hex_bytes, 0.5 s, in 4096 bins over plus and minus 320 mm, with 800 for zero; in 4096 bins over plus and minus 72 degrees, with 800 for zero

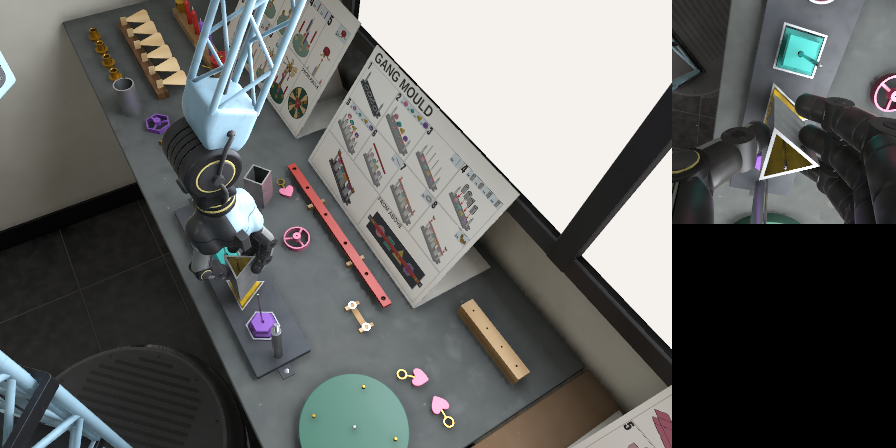R -132 797 472, 5 100 2, 73 -5 68, 24, tips 0 -24 176, 30 18 176, 0 23 178, -30 23 178. Camera 905, 5 82 57, 100 -6 0

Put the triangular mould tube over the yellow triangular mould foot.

8027FE841800800800F05800800800800800800800800800800800800
